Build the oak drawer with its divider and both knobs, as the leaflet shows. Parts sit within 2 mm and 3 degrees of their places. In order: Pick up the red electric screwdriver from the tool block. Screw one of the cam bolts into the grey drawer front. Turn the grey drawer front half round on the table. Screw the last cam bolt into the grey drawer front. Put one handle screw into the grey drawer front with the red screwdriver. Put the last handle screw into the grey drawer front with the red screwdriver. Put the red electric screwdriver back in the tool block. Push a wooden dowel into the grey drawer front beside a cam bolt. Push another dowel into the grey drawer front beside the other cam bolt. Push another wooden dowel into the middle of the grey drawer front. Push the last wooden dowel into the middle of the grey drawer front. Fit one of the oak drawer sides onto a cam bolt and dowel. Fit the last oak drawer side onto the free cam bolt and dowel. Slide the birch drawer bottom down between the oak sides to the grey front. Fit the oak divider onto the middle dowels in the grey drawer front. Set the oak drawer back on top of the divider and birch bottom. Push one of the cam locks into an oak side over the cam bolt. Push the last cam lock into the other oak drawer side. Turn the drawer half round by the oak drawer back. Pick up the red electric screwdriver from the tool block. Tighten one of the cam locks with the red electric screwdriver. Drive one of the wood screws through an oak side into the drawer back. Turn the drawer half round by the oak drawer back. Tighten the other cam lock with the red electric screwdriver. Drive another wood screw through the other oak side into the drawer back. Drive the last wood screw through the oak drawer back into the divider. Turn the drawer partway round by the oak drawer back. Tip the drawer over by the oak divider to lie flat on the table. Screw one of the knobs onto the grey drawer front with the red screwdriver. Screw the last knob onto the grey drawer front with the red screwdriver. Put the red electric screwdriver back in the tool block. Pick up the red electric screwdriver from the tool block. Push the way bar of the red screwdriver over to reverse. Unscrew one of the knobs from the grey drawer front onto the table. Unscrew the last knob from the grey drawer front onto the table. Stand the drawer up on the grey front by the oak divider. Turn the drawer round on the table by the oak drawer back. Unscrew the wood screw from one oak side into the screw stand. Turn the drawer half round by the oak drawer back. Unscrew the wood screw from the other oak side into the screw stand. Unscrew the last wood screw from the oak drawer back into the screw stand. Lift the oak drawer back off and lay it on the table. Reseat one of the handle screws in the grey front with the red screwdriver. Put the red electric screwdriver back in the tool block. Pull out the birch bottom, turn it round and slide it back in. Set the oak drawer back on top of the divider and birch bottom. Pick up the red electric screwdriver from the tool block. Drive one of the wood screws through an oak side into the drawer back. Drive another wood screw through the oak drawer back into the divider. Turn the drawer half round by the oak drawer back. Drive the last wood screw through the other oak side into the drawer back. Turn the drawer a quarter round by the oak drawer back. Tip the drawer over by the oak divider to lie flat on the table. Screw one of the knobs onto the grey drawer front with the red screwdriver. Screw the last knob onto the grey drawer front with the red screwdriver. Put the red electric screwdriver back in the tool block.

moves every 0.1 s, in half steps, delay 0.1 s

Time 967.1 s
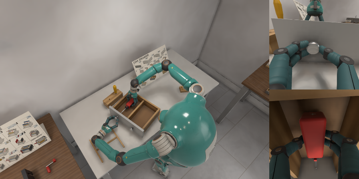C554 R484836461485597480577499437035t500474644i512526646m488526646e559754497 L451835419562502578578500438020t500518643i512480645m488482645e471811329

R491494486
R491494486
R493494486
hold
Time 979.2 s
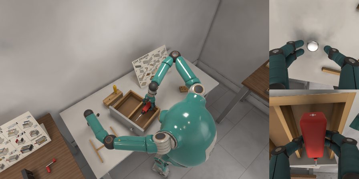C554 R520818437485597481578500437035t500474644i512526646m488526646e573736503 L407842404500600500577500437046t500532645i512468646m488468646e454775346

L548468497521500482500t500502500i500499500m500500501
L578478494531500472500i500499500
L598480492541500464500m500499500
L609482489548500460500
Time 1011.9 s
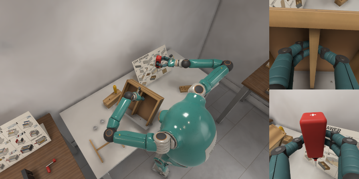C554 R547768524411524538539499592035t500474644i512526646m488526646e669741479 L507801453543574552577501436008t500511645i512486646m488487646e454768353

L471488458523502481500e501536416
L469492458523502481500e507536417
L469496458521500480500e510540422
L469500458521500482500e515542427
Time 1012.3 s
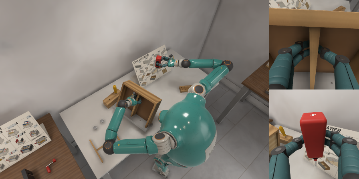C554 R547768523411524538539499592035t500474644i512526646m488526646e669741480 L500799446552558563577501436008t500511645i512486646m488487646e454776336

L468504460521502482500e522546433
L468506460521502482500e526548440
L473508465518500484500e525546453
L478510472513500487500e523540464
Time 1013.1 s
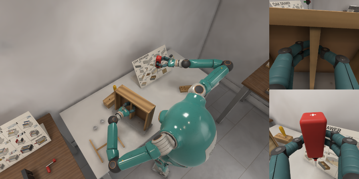C554 R547768523411524538539499592035t500474644i512526646m488526646e669741480 L489799432561527574577501436008t500512645i512487646m488487645e463792314

L496508493503502495500
L497508495503500495500
L499506498503500497500
L500506500
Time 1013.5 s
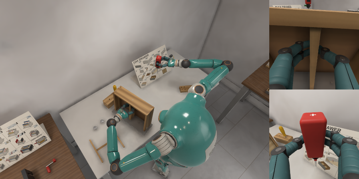C554 R547768523411524538539499592035t500474644i512526646m488526646e669741480 L487800429562522576577501437008t500512645i512487646m488487645e465795312

L503504503500502498500
hold
hold
hold
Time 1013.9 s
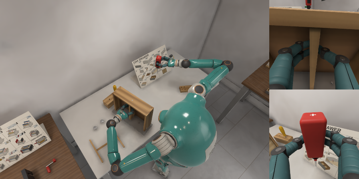C554 R547768523411524538539499592035t500474644i512526646m488526646e669741480 L486800429562520576577501437008t500512645i512487646m488487645e466796311

hold
hold
hold
hold
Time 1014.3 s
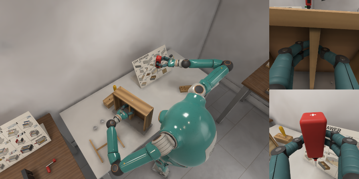C554 R547768523411524538539499592035t500474644i512526646m488526646e669741480 L486800429562520576577501437008t500511645i512487646m488487645e466796311

hold
hold
hold
L503504503
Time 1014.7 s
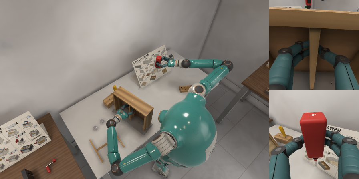C554 R547768523411524538539499592035t500474644i512526646m488526646e669741480 L486800429562520576577501437008t500511645i512487646m488487645e466796311

L504504501498502500500
L502504499
L502504499
L500504498
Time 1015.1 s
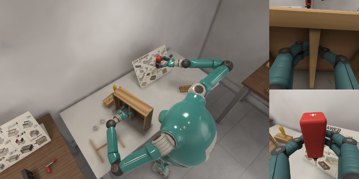C554 R547768523411524538539499592035t500474644i512526646m488526646e669741480 L486801428562520576577501437008t500511645i512486646m488487645e466796311

L500502498
L500502498
L502502499
L500502498
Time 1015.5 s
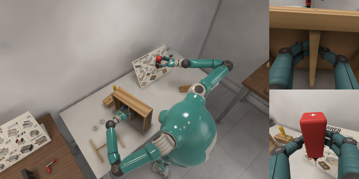C554 R547768523411524538539499592035t500474644i512526646m488526646e669741480 L485801427562520576577501436008t500511645i512487646m488487646e467796310

hold
L500496498500500500500
hold
hold
Lt500461471m500533480
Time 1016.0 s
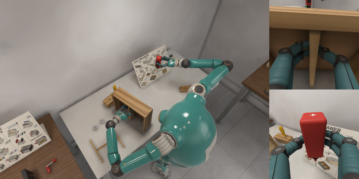C554 R547768524411524538539499592035t500474644i512526646m488526646e669741480 L485801427562520576577501437008t500511645i512486646m488487646e467797310

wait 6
L500500498t500467479i500529486m500528485
Lt500486494i500512496m500511496
Lt500501500i500499500m500499500
Lt500502500i500498500m500498500
Lt500503500i500497500m500497500
Lt500503499i500497499m500497499
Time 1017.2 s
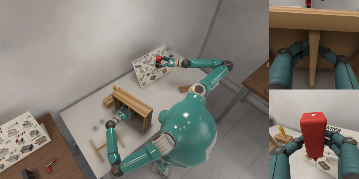C554 R547768523411524538539499592035t500474644i512526646m488526646e669741480 L485801427562520576577501436013t500514646i512484647m488484646e467797310

Lt500512500i500489500m500489500
Li500490500
Li500494500m500494500
Lt500504500i500498500m500498500
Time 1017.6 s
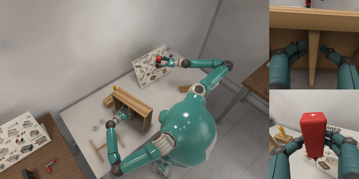C554 R547768523411524538539499592035t500474644i512526646m488526646e669741480 L485801427562520576577501436033t500525645i512475647m488475646e467797310

hold
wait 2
L494498492
L487496485
L474492469
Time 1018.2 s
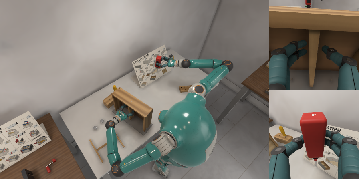C554 R547768523411524538539499592035t500474644i512526646m488526646e669741480 L485801427562520576577501436036t500527645i512474647m488474646e467796310

L465488457
L462486452
L463488454
L471490465
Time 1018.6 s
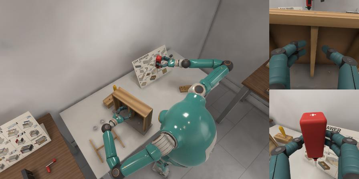C554 R547768523411524538539499592035t500474644i512526646m488526646e669741480 L478799419562520576577501436036t500527645i512474647m488474646e468794304

L483494477
L492498490
hold
hold
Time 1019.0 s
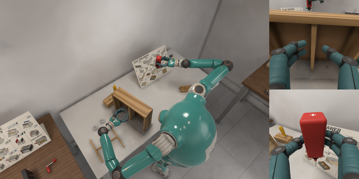C554 R547768523411524538539499592035t500474644i512526646m488526646e669741480 L474797413562520576577501436036t500527645i512474647m488474646e469792301

hold
L500486500
L500466500
L500438500e486464497
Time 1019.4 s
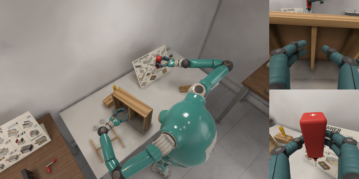C554 R547768523411524538539499592035t500474644i512526646m488526646e669741480 L473795413562520576577501436036t500527645i512474647m488474646e469792301

L500418500e482452498
L500408500e483456502
L500412500e487480511
L500432500e491490512
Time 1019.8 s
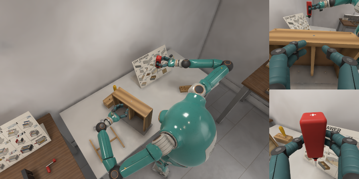C554 R547768523411524538539499592035t500474644i512526646m488526646e669741480 L473778413562520576577501436036t500527645i512474647m488474646e465784301

L500456500
L500478500
Rt500542477i500464485m500462481
hold
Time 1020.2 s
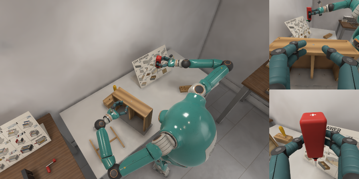C554 R547768523411524538539499592035t500474644i512526646m488526646e669741480 L474770413562520576577501436036t500527645i512474647m488474646e464781303

hold
B499498500
B498491500
B496483501
B494477501
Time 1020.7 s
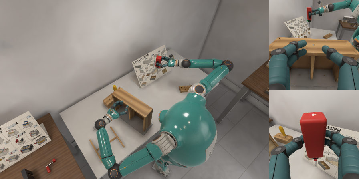C554 R548768524411524538539499592035t500474644i512526647m488526646e670741480 L474770414562520576577501436036t500527645i512474647m488474646e465781304

B493477501
B495482501
B497491501
hold
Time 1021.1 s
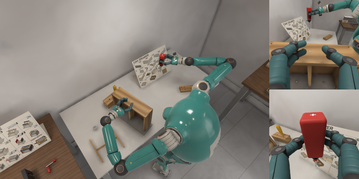C554 R556768530411524538539500592035t500474644i512526647m488526646e678741486 L483769420562520576577501436036t500527645i512474647m488474646e473781309

hold
hold
hold
hold
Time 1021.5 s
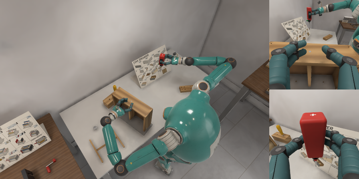C554 R555768530411524538539499592035t500474644i512526647m488526646e678741487 L482770419562520576577501437036t500527645i512474647m488474646e473781309

hold
hold
L500492502499506506500t500507500i500493500m500493501
L501484504498514516500t500515500i500484500m500484501
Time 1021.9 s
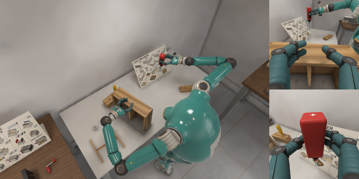C554 R555768530411524538539499592035t500474644i512526647m488526646e678741487 L482770419562520576577501437036t500527645i512474647m488474646e473781309

L502474509498524528500t500523500i500477500m500477500
L502464511497534538500t500526500i500474500m500474500
L501460513496538544500t500524500i500476500m500476500
L503462513495540546500
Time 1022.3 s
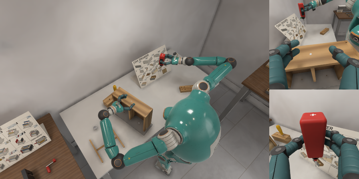C554 R556768530411524538539499592035t500474644i512526647m488526646e678741487 L483765421569533564564513424079t500549646i512453647m488453647e468776319

L505468514495540546500m500492499
L505470514495540546500
L505478515495542548500
L505486514495542548500e497440575
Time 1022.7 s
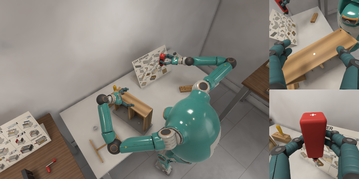C554 R556768530411524538539499592035t500474644i512526647m488526646e678741487 L484758423569559542531528409109t500564646i512437647m488437647e462764338

L507494514495540548500e501428556
L507500512495540548500e505418538
L507510512495540546500e510422529
L507514512495540546500e515426524
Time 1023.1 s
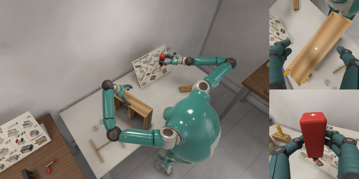C554 R555768530411524538539499592035t500474644i512526647m488526646e678741487 L485757426552583520491528404110t500564646i512437647m488437647e462749351

L509522512495540546500e516432518
L509528512496540544500e517438516
L508532510496540544500e514456518
L508528510496536542500e516458518
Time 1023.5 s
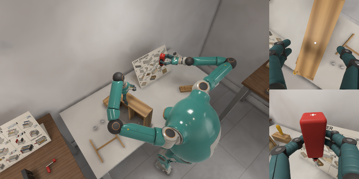C554 R556768530411524538539499592035t500474644i512526647m488526646e678741487 L486763428525597505456516412110t500564646i512437647m488437647e466734356

L506524508499526531500e511474513
L503518503499518520500e504490507
hold
L500504500500502502500
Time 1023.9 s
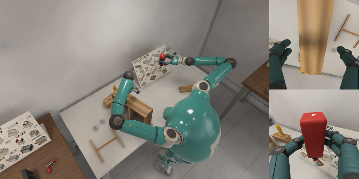C554 R556768530411524538539499592035t500474644i512526647m488526646e678741487 L487768430501600500436501423110t500564646i512437647m488437647e468728359

hold
hold
L502510500t500498500i500502500m500502500
L504522501t500493501i500504501m500505501
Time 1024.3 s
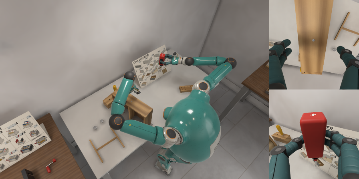C554 R556768530411524538539499592035t500474644i512526647m488526646e678741487 L487768430500600500435500424110t500564646i512437647m488437647e468729359

L504538501t500498500i500502500m500502500
L504548501500498500500t500493501i500505501m500506501
L504546501t500502500i500498500m500499500
L504538501t500494501i500504501m500506501
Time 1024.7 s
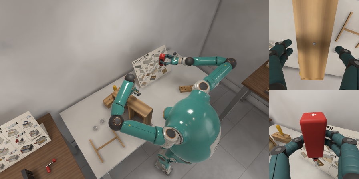C554 R556768530411524538539499592035t500474644i512526647m488526646e678741487 L487775430500600500436500423102t500560646i512440647m488440647e467732359

L502526500t500503499i500498499m500497499
L500516498t500503499
L500508498m500496499
hold
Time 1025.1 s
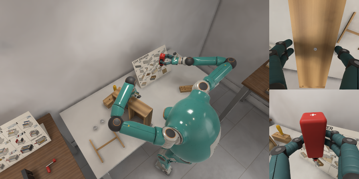C554 R556768530411524538539499592035t500474644i512526647m488526646e678741487 L488781430500600500436500423102t500560646i512440647m488441647e466735359

hold
Lt500494500i500504500m500505500
Lt500487500i500512500m500512500
Lm500512500
Lt500494500i500511500m500512500
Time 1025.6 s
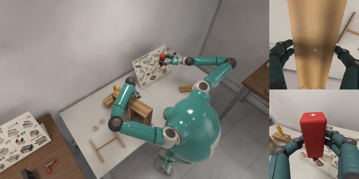C554 R556768530411524538539499592035t500474644i512526647m488526646e678741487 L488782430500600500436500423092t500555646i512446647m488446646e466735359

Lt500496501i500506501m500507501
Lt500475500i500520500m500521500
Lt500455493i500534497m500535497
Lt500449488i500539494m500539494
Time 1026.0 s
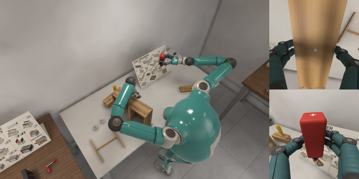C554 R556768530411524538539499592035t500474644i512526647m488526646e678741487 L488782430500600500436500423089t500555646i512448647m488448647e466735359

Lt500448486i500542492m500543492
Lt500448486
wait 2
L507500504500508500500
L517500508500516500500
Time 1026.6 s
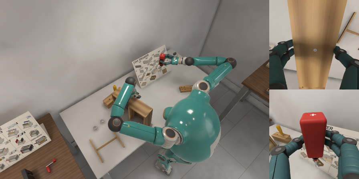C554 R555768530411524538539499592035t500474644i512526647m488526646e678741487 L488782430500600500436500423088t500553645i512448647m488449647e466735359

L532500514500530500500
L547500517500542500500e509492531
L557498520498552500500e511494540
L561498520498558500500e512500544
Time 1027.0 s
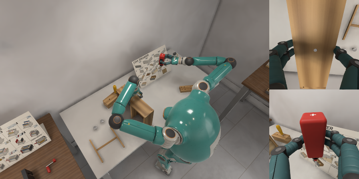C554 R555768530411524538539499592035t500474644i512526647m488526646e678741487 L494782433500600500421500439088t500553645i512448647m488449647e467735363

L559500522500558500500
L557498521500558500500
L557498521500558500500
L557498521500558500500
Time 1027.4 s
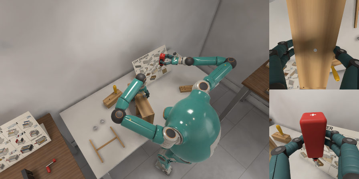C554 R555768530411524538539499592035t500474644i512526647m488526646e678741487 L505782437500600500405500468088t500553645i512448647m488449647e469735372

L557498521500558500500
L555498521500558500500
L552498523500560500500
L552498523500558500500e525498543
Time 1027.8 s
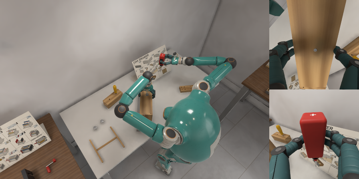C554 R555768530411524538539499592035t500474644i512526647m488526646e678741487 L517782442500600500400500507088t500553645i512448647m488449647e473737382

L552498524500558500500e525498541
L552498523500556500500e527500541
L552498523500556500500
L550498524500556500500
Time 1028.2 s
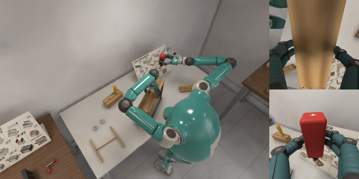C554 R555768530411524538539499592035t500474644i512526647m488526646e678741487 L529782447500600499414500550088t500553645i512448647m488449647e479737391

L550498524502556499500
L548498522502552499500
L541498518500540500500
L530498513500526500500
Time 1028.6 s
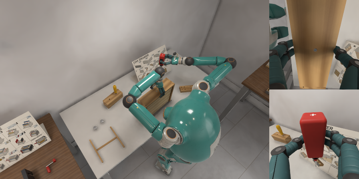C554 R555768530411524538539499592035t500474644i512526647m488526646e678741487 L539782452500600500437500578088t500553645i512448647m488449647e486738400

L517498506500512500500
L506498501500502500500
L500498500
hold
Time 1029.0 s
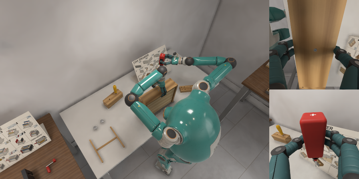C554 R555768530411524538539499592035t500474644i512526647m488526646e678741487 L542782454500600500443500582088t500553645i512448647m488449647e489738403

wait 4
L500496498
hold
hold
Lt500472498i500522499m500522499
Lt500501500i500500501m500500501
Lt500501500i500499500m500499500
Lt500502500i500497500m500497500
Lt500502500i500497500m500497500
